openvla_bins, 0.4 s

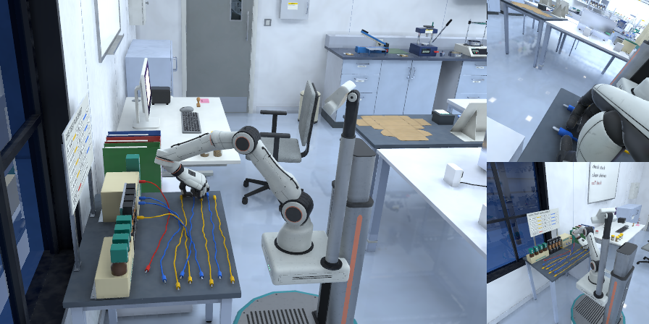R -239 172 2367, -7 80 60, 99 -2 14, 5, tips 24 48 155, 25 86 157, 9 61 105, -14 57 94, -30 55 84. Base. Camera 1109, 4 -92 -40

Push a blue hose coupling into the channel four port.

129 130 129 128 128 128 7 128 129 128 128 127 128 128 128 128 128 128 128 128 128 128 128 128 128
